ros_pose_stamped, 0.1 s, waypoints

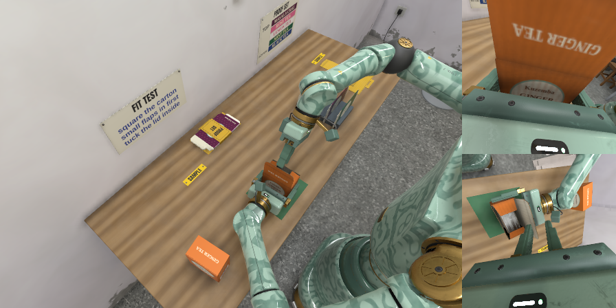R 462 133 223, -4 51 -86, -5 86 51, 24. L 464 98 67, 7 -98 -18, -100 -7 1, 103. Base. Camera 320 523 847, 36 -42 -83, -76 -65 0
right_pose: {position: {x: 0.4617, y: 0.1329, z: 0.2231}, orientation: {x: 0.031, y: -0.964, z: -0.264, w: 0.012}}
right_gripper: {position: 0.0243}
left_pose: {position: {x: 0.4642, y: 0.0984, z: 0.0666}, orientation: {x: 0.563, y: -0.522, z: 0.467, w: 0.440}}
left_gripper: {position: 0.1028}
base: {forward: 0.0000, left: 0.0000, turn_left: 0.000}

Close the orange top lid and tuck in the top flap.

right_pose: {position: {x: 0.4630, y: 0.1351, z: 0.2057}, orientation: {x: 0.029, y: -0.964, z: -0.264, w: 0.011}}
right_gripper: {position: 0.0143}
left_pose: {position: {x: 0.4635, y: 0.0981, z: 0.0669}, orientation: {x: 0.563, y: -0.523, z: 0.465, w: 0.439}}
left_gripper: {position: 0.0992}
base: {forward: -0.0003, left: -0.0007, turn_left: 0.000}
